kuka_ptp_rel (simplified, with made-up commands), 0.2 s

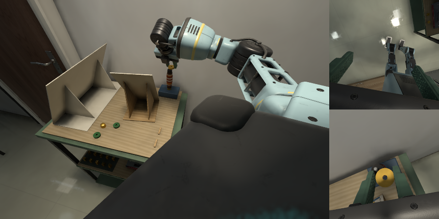R joints 100 63 -77 86 -126 98 89, 540 -548 224, 18 -50 -85, -94 -33 0, 32. L joints 151 59 -91 131 -47 102 -103, 260 240 388, 0 0 -100, 0 -100 0, 110. Torso joints 483. Base. Head -46 46. Camera 115 -58 557, 49 -50 -71, -72 -70 0

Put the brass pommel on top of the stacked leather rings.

R: PTP_REL {A1 0.48, A2 -2.94, A3 0.10, A4 -6.68, A5 -0.50, A6 -0.75, A7 -1.90}
R: GRIP(27.5)
